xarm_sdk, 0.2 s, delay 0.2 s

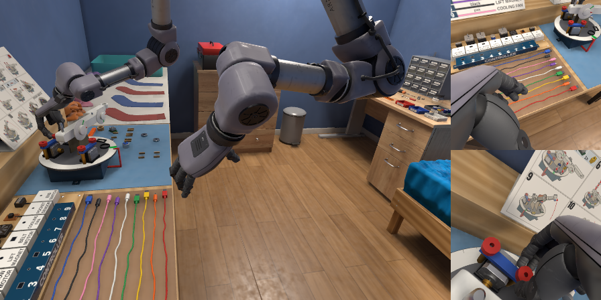R 342 -438 140, -4 5 -100, 74 -67 -6, 18, tips 11 30 124, 22 61 125, 5 66 126, -12 43 56, -28 40 51. L 180 211 269, -53 -26 -81, -77 55 32, 96, tips 15 12 123, 26 -105 124, 5 -106 125, -16 -106 122, -40 -102 103. Base. Camera 493 598 568, -60 -65 -46, -75 66 5
right.set_servo_cartesian([342.1, -438.0, 139.8, -176.6, -0.4, 47.8])
right.set_gripper_position(161)
right.move_thumb(11.2, 30.1, 124.3)
right.move_index(21.7, 61.0, 124.7)
right.move_middle(5.0, 65.6, 125.6)
right.move_ring(-11.8, 42.6, 55.7)
right.move_little(-27.7, 40.0, 50.7)
left.set_servo_cartesian([180.0, 211.1, 268.6, 158.2, -29.6, -114.5])
left.set_gripper_position(850)
left.move_thumb(15.0, 12.0, 123.1)
left.move_index(25.9, -105.4, 124.4)
left.move_middle(5.0, -106.2, 125.3)
left.move_ring(-16.1, -106.3, 121.7)
left.move_little(-39.7, -102.0, 103.2)
base.move(0.0, 0.0, 0.0)

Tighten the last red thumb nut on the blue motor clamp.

right.set_servo_cartesian([341.4, -438.9, 140.2, -176.6, -0.3, 47.8])
right.set_gripper_position(276)
right.move_thumb(13.0, 23.1, 124.2)
right.move_index(22.8, 69.8, 124.6)
right.move_middle(5.0, 70.2, 125.6)
right.move_ring(-11.8, 41.6, 59.7)
right.move_little(-27.2, 38.6, 54.2)
left.set_servo_cartesian([179.9, 210.7, 268.5, 158.2, -29.6, -114.5])
base.move(0.0, -0.1, 0.0)
